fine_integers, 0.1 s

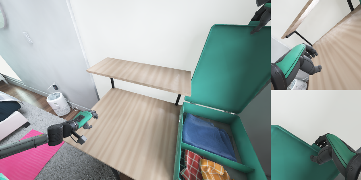R 710 -478 604, 55 -17 -82, 78 -24 58, 40, tips 15 19 125, 21 74 125, 4 75 126, -13 74 122, -28 77 110. L 431 302 135, 37 -2 -93, -90 26 -36, 40, tips 15 -19 124, 21 -74 125, 4 -75 125, -13 -74 122, -28 -77 109. Base. Head 6 37. Camera 98 9 675, 77 8 -63, 11 -99 0
71001,-47846,60365,20920,15539,4925,3979,1503,1937,12455,2103,7374,12533,372,7458,12558,-1281,7436,12188,-2753,7659,10955,43068,30240,13491,-17200,22560,-3519,4048,1496,-1879,12406,2086,-7382,12513,411,-7471,12537,-1292,-7426,12170,-2761,-7696,10938,0,0,0,1069,6527

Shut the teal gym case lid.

71009,-47836,60317,21033,15598,4897,3975,1514,1911,12456,2097,7314,12528,378,7384,12551,-1281,7357,12188,-2747,7609,10953,43080,30240,13508,-17200,22560,-3520,4107,1478,-1849,12447,2082,-7387,12511,413,-7476,12533,-1290,-7434,12169,-2757,-7714,10937,-2,-12,2,1084,6553
